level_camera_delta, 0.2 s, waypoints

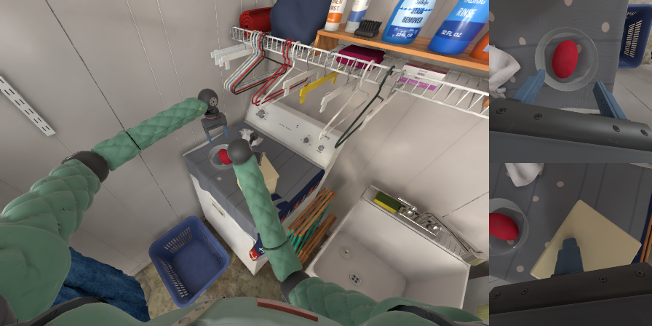R 40 605 558, 27 82 51, 94 -11 -31, 0. L -133 602 719, 12 99 -6, -87 7 -49, 80. Head 1 47. Camera 779, 0 74 67, 100 0 0

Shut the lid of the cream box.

R496513507494498502500 L500500500
